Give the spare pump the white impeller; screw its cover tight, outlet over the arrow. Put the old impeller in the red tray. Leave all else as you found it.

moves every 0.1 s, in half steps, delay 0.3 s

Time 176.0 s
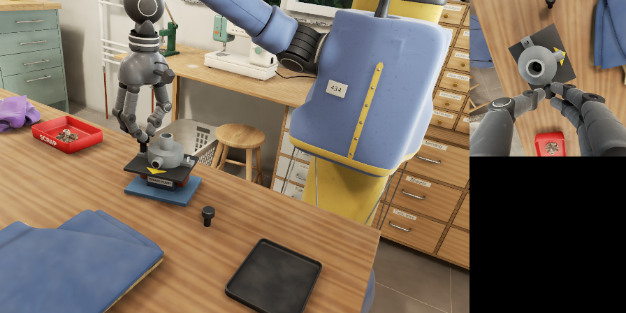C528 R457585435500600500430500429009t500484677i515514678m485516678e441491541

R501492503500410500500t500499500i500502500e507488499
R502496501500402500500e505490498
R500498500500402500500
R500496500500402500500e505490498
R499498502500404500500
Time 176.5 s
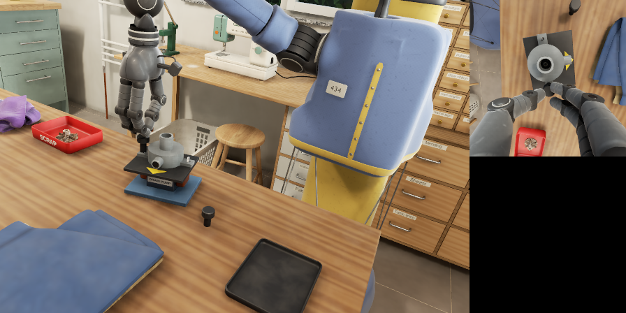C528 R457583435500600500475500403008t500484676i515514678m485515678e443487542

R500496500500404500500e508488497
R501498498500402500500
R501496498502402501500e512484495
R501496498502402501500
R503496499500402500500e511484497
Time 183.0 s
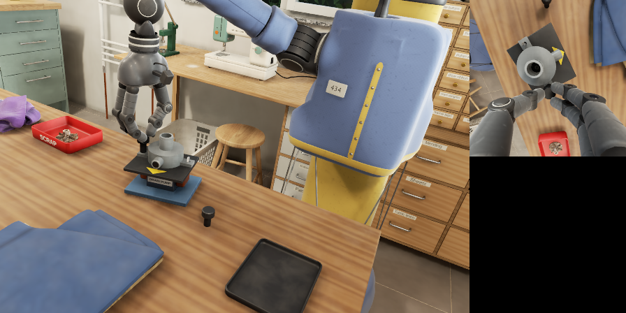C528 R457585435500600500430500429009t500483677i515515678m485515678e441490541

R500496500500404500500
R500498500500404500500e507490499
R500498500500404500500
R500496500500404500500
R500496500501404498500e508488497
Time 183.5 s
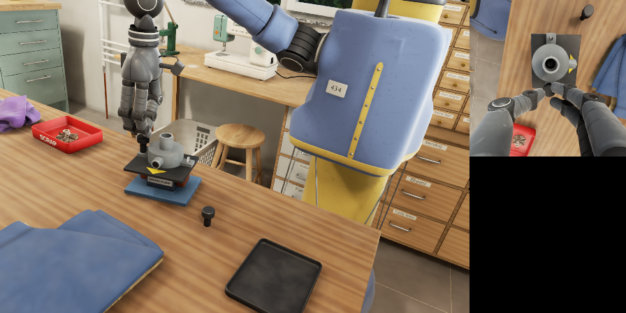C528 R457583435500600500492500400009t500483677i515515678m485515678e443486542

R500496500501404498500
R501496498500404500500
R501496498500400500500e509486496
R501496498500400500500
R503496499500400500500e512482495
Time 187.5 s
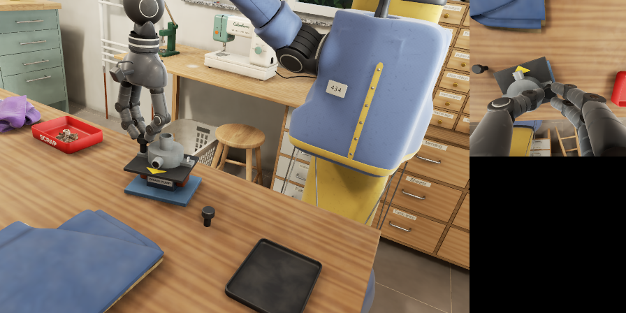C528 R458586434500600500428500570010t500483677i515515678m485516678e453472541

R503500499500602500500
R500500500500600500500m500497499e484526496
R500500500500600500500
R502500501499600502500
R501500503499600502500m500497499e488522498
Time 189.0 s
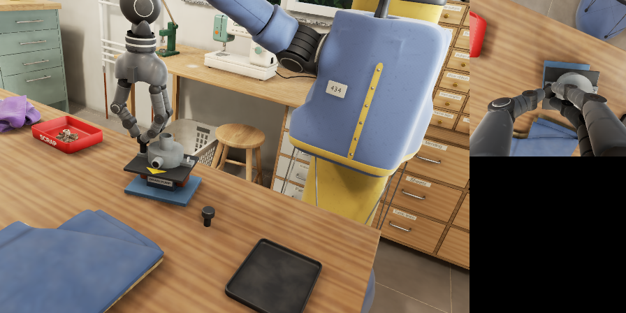C528 R456586435500600500593500464009t500483676i515516678m485514678e443487541

R504502500499590502500
R504500500500558500500t500501500e496506498
R502500501500524500500
hold
hold
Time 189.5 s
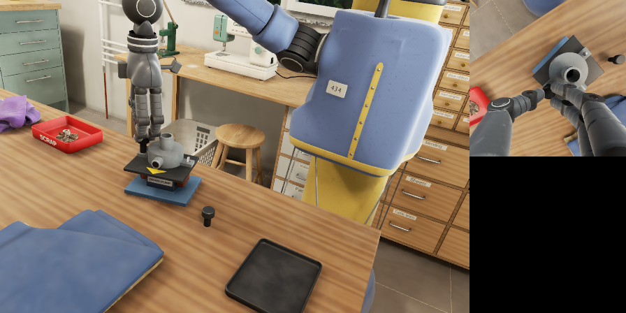C528 R457586435501600500542500409009t500483676i515515678m485515678e443487542

R502498501i500501500
Rt500502500
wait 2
Rt500499500i500502500m500500499
Rt500493501i500507500m500506500
Rt500492501i500508500m500508500
Rt500492500i500507500
R504496500t500497500i500502500m500503500
Rt500500499i500499500
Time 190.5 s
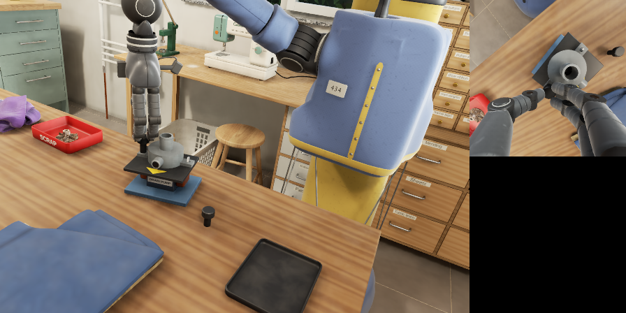C528 R457586435500600500540500408015t500480677i515519678m485518678e443487542

hold
R502500501
R502508501e504496497
R504508502e504494497
hold
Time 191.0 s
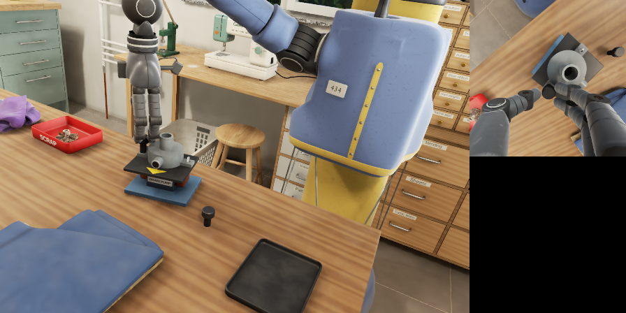C528 R457586435500600500540500408023t500476676i515522678m485522678e443487542

hold
R502498501
Rt500501500i500498500m500499500
Rt500504500i500495500m500495500
Ri500495500
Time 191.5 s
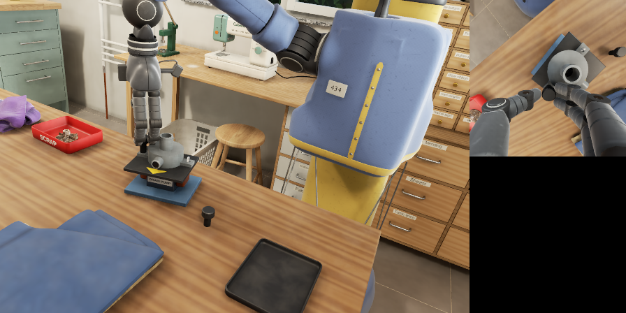C528 R457588435500600500540500408023t500477676i515522678m485522678e444486542

Rt500504500i500495500m500495500
Rt500507498i500494498m500495498
Rt500519492i500485494m500485494
Rt500530484i500476488m500477489
Rt500531483i500475488m500476489
Rt500531484i500475489m500475489
hold
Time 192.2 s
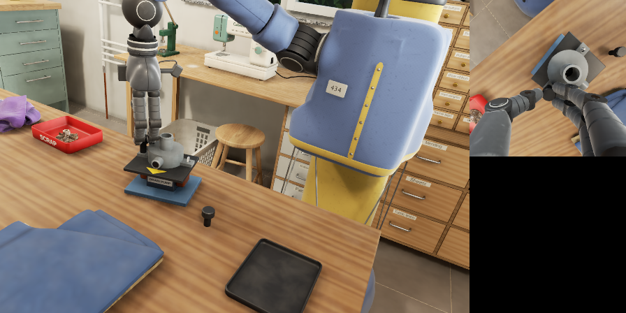C528 R457588435500600500540500408015t500481676i515517678m485518678e443486542

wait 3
R503494499
hold
hold
R504494500500516500500e513482498
R504496500500532500500e514478498
R504496500499540502500
R504496500499540502500e498504499
R504496500500540500500e508486497
R504496500500540500500e512482499
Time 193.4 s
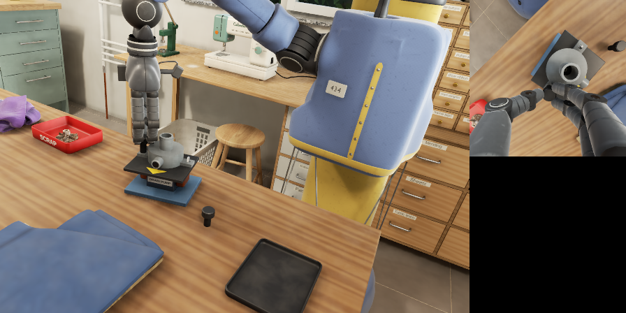C528 R457588435500600500529500404013t500481676i515516678m485517677e446483542

R504496500500542500500
R504496502500542500500
R504496500499540502500e493510501
R504496500499540502500
R504496500500540500500
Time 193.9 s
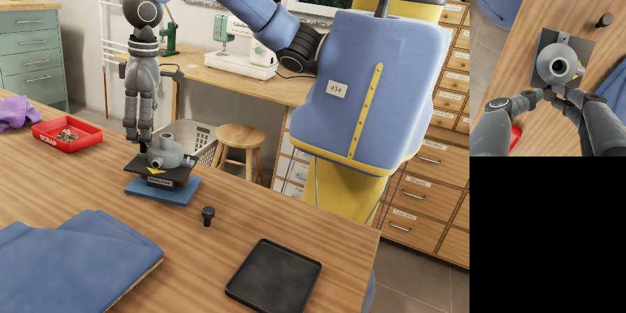C528 R457588435500600500493500400013t500481676i515516678m485518677e447480542

R504496500500542500500e494510499
R504496500500542500500
R504496500499540502500
R504496500499540502500
R504496500500540500500e494510499
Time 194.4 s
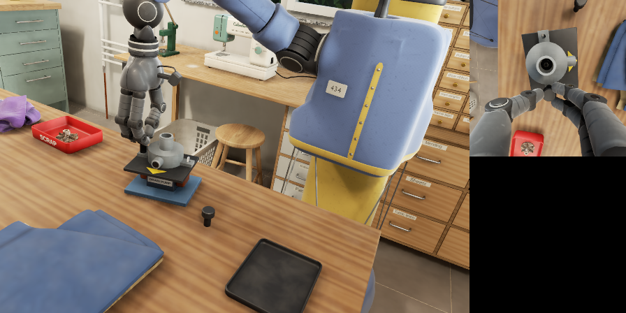C528 R457588435500600500454500411013t500481676i515516678m485518677e446482542

R503496499500530500500
R502496501500520500500
R504496502500516500500
R502496501500516500500
R502496501499514502500
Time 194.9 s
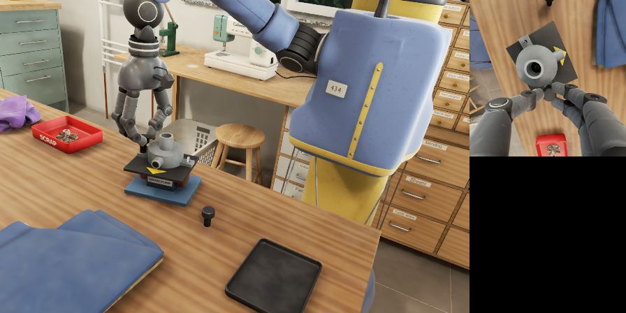C528 R458588435500600500430500429013t500481676i515516678m485518677e445484541

R504496500499514502500
R504496502500512500500
R502496501500508500500
R502496501500498500500
hold
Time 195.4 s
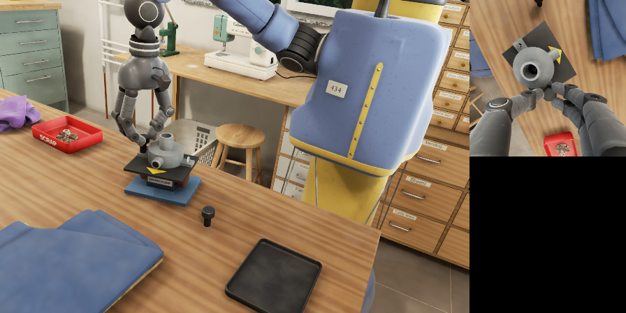C528 R458588435500600500422500437013t500482675i515516678m485518678e444485542

hold
hold
hold
Rt500523489i500481492m500481492
Rt500508497i500493498m500493498
Rt500499500i500501500m500501500
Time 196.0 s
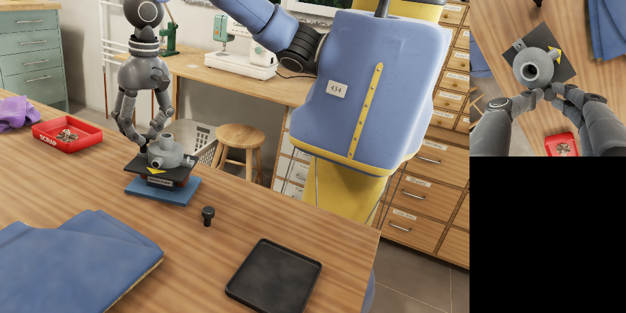C528 R458588435500600500423500437016t500480676i515517678m485519678e444485542

Rt500498500i500502500m500502500
R504498502t500497500i500503500m500503500
Rt500497500i500504500m500504500
Rt500494500i500508500m500505500
Rt500496500i500508500m500505500
Rm500503500
Rt500499501i500501500m500501500
R503492499
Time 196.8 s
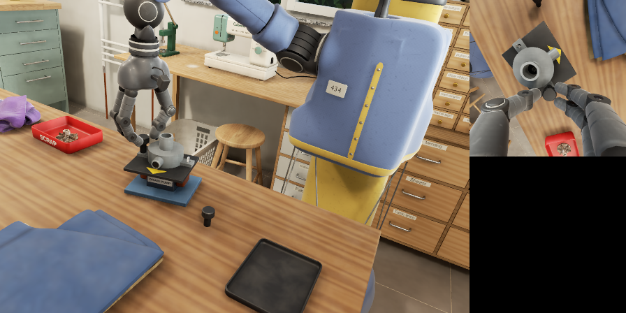C528 R458588435500600500422500437028t500474676i515525678m485525678e444485542

R504474500e515476501
R508454497500494500500e531452501
R522444484499464502500e538448488
R535452471500432500500e535458473
R546474461500410500500e534468461
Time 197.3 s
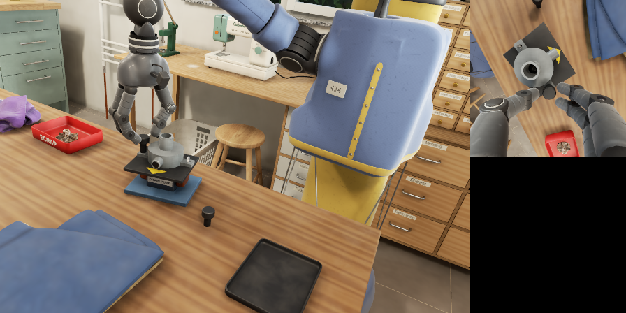C528 R458583435500600500423500436031t500473677i515526678m485526678e447480542

R549490458500402500500e532474456
R551498459500400500500e532478456
R551496459500400500500e524488454
R550498461500400500500
R551498459501398498500
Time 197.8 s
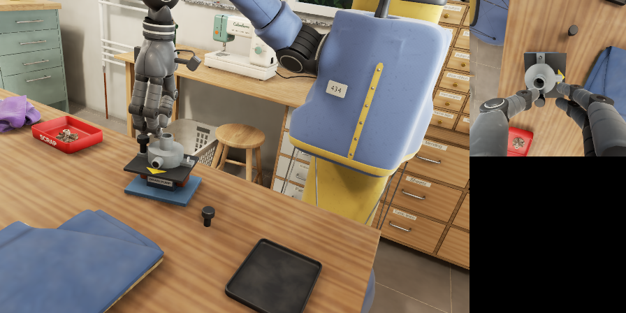C528 R469577425500600500490500400031t500473677i515526678m485526678e457470533

R554498458501396498500e538482454
R555496456498396499500e543476457
R552496457498398499500e545476458
R551498459500398500500e546478456
R551500459500398500500e548480455
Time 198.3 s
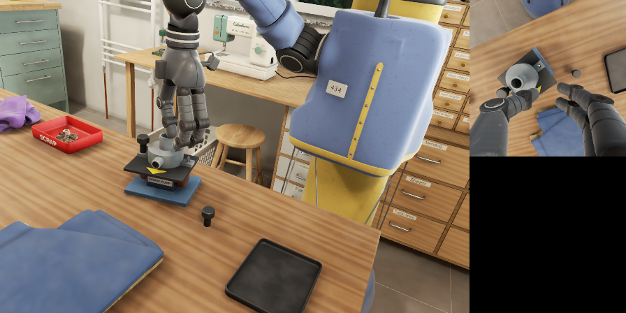C528 R482577414500600500575500433031t500473677i515526678m485526678e467464521

R551504459500398500500
R546532463501408498500e511522449
R542566468499422497500e468566445
R524590481498450499500e446588452
R511592492498478499500
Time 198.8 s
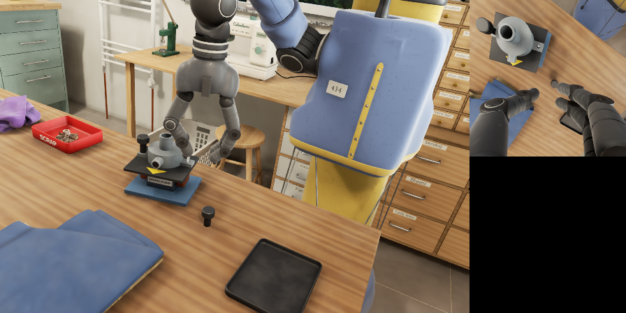C528 R495580403500600501598500519031t500473677i515526678m485526678e478461508

R506572501
R506546501
R504522502
hold
R502498501
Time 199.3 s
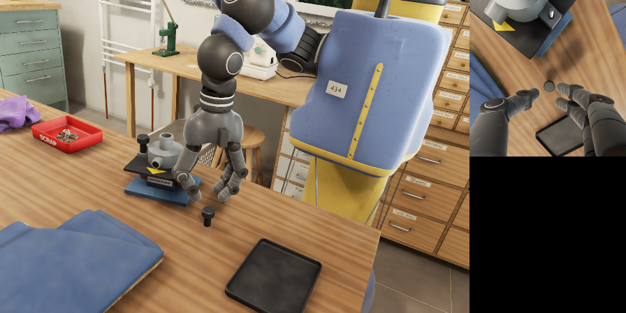C528 R498601400501600500591499541031t500473677i515526678m485526678e469476500

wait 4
R502498501
hold
hold
hold
R502516501
R501532503
R501538503
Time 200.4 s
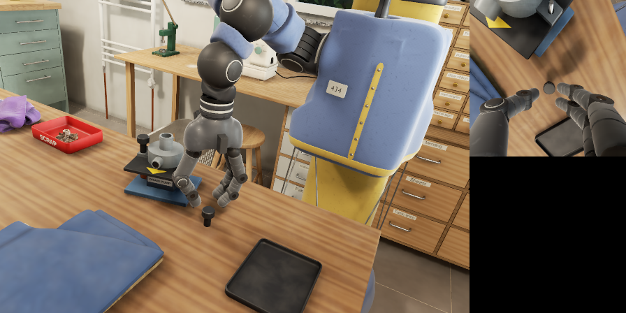C528 R498602400501600500592499540031t500473677i515526678m485526678e469477500

R502528501499498502500
R504514502
hold
R504498502
hold
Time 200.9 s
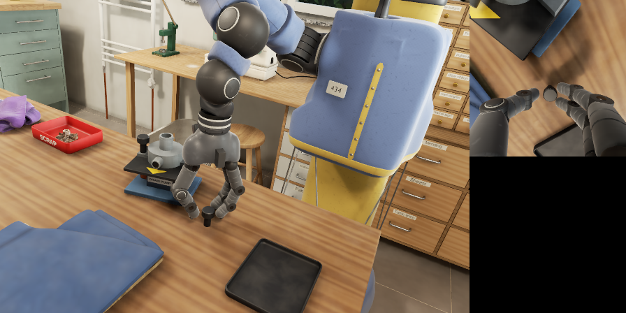C528 R497610400500600500591500541031t500473677i515526678m485526678e467481498

hold
hold
Rt500506500i500495500m500495500
hold
Rt500506500i500495500m500495500
Rt500506500i500495500m500495500
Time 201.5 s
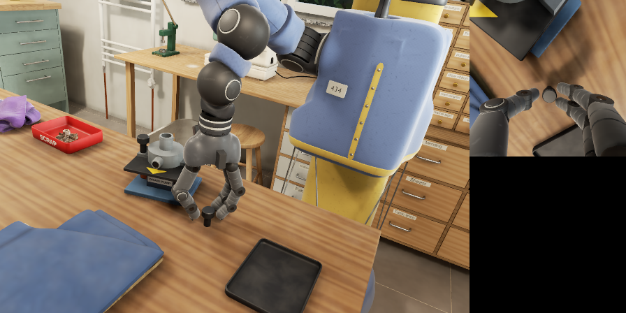C528 R497610400500600500591500541029t500474677i515525678m485525678e467481498

Rt500506500i500495500m500495500
Rt500500499i500495500m500500499
Rt500504498i500498499m500497499
R503498499t500509497i500496498m500493498
Rt500513495i500494497m500491497
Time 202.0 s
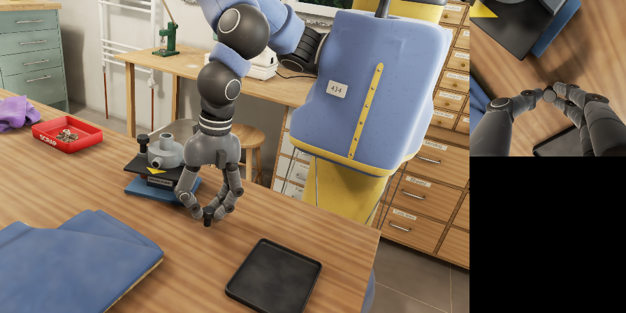C528 R497610400500600500591500541018t500480678i515520678m485521679e467481498

Rt500510497i500494498m500493498
R502484501m500492498e507492499
R502462501m500492497
R504432502
R502408501
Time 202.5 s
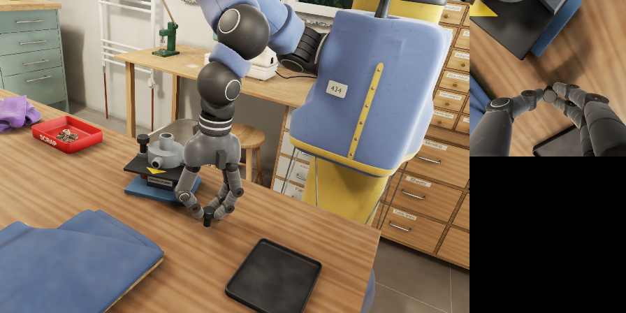C528 R497609400500600500591500541016t500481677i515519678m485521678e467480498

R501392503502496501500t500509496e527448526
R497384510502486501500t500510496i500493497m500491497e533440531
R492402523502462501500t500511496i500492497m500490497e526442541
R482436543500430500500t500511496i500491497e513450552
R475468557501410498500e506460557
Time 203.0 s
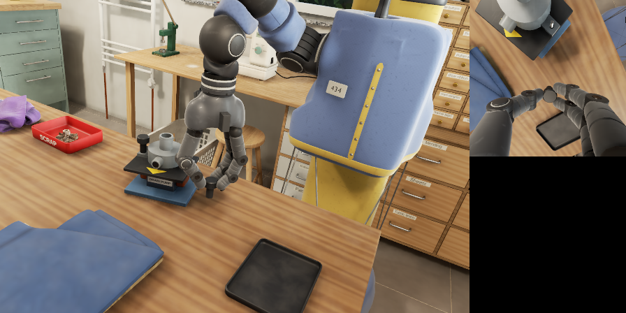C528 R497586401500600500589500545016t500482677i515519678m485521678e473468505

R470486561503402499500
R473494560502402501500
R475498561502402501500e502472553
R475500561500404500500e491484552
R477506556501408498500e453522546
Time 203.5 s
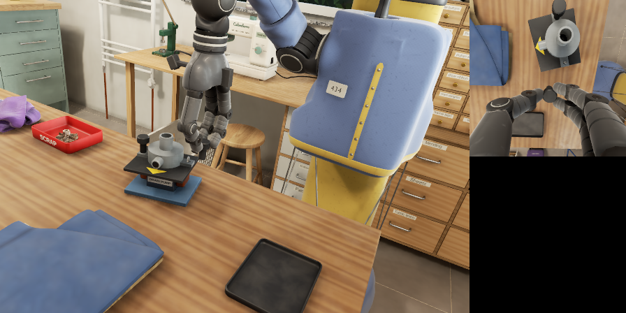C528 R490577415500600500532500595016t500482677i515519678m485521678e475457521

R480516546501424498500e427558532
R486530527502456501500e429566510
R497530510502482501500e452554493
R506516501e476530490
hold
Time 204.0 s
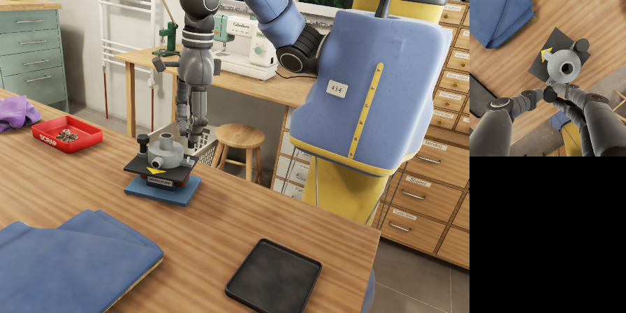C528 R484581427500600500463501593016t500482677i515519678m485521678e463463532

hold
hold
hold
hold
hold
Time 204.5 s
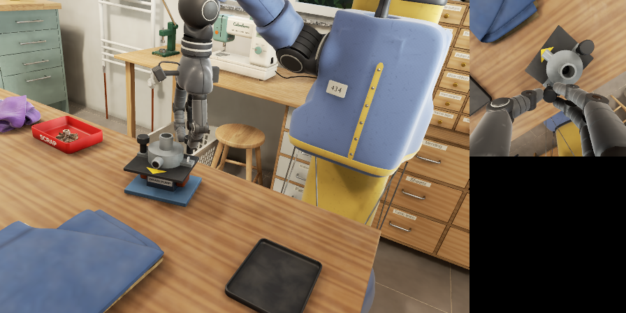C528 R485583428500600500461500592016t500482677i515519678m485521678e461466531

hold
R503500499
R501504498
R499508497
R501508498
R502508501
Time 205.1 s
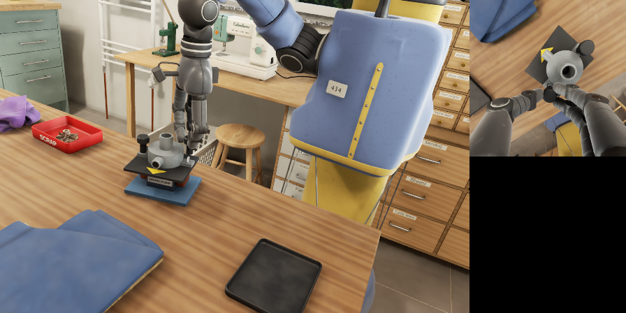C528 R484584427500600500461500592016t500482677i515519678m485521678e461467530

R504506502
R502506501
R503508499
R503508499
hold
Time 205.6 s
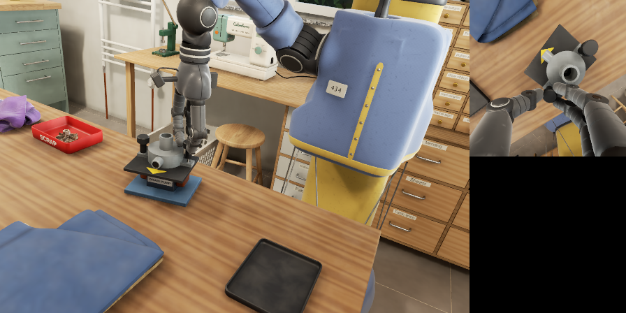C528 R484586427500600500461500592016t500482677i515519678m485521678e460468530

R503498499m500489496
hold
hold
R500498500499540502500
R500498500499580502500e481522501
R500500500497598501500
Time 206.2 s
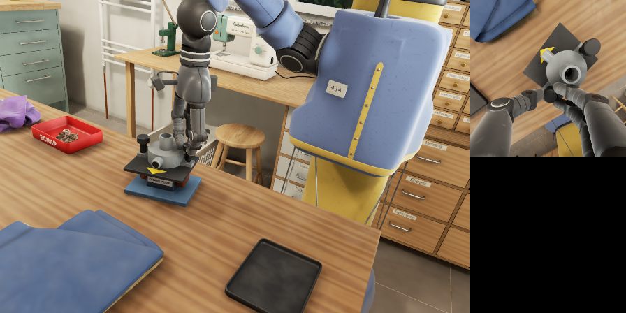C528 R484588427500600501461499592015t500482677i515519678m485521678e460468529

R499500502497600501500e479526500
R501500503500602500500
R502500501500602500500
R502498501499600502500e482524500
R503498504499600502500
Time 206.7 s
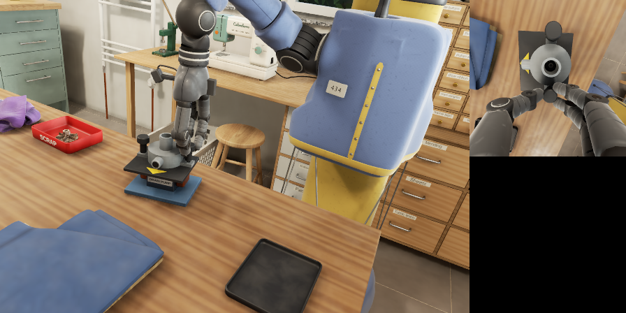C528 R483588428500600500541500591015t500482677i515519678m485521678e455474530

R504498502500588500500e487520500
R503498499500552500500
hold
hold
R502498501
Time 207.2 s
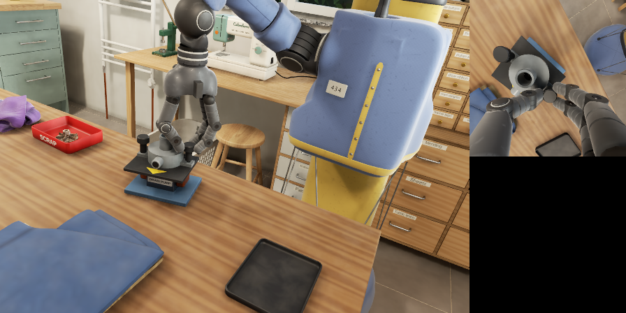C528 R483588428500600500593499537015t500482677i515518678m485520678e452478530

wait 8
Rt500507497i500495498m500494498
Rt500501500i500499500m500499500
Rt500499500i500501500m500501500
Rt500497500i500502500m500502500
Ri500502500m500502500
hold
R504490502
R504470500
R505460498
R505472498t500499500m500499500
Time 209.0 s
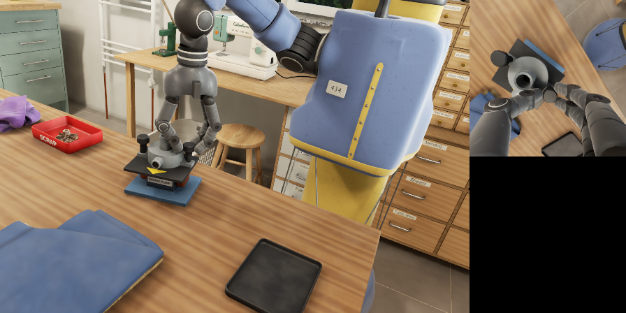C528 R483588428500600500593500537022t500478677i515521678m485523678e452478530

Rm500498500
R500498500t500499500
hold
R504496502500486500500t500505500i500495500m500495500e508488502
R504496500500448500500e517476502
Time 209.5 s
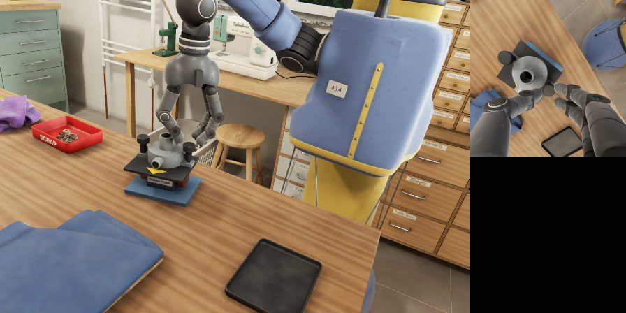C528 R483582428500600500593500537022t500477677i515521678m485522678e453476531

R505496498500416500500t500505500m500495500
R505498498500404500500t500502499i500499499m500498499e516480499
R503498499500402500500t500501500i500499500m500499500
R504496500500402500500t500503499i500498500m500498500
R504496500500402500500t500507498i500495499m500495499e513482500
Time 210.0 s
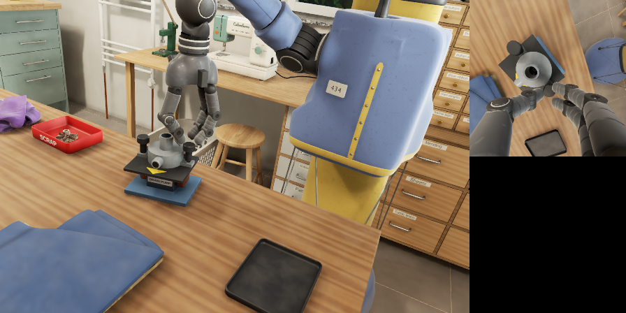C528 R483582428500600500576500565013t500482677i515517678m485518678e456472531

R504498500501400498500t500511496i500492497m500492497
R506496501501398498500t500498501i500500501m500500501e518480500
R506498501500398500500m500503501
R505496503500398500500i500504502e520478501
R505496503500396500500
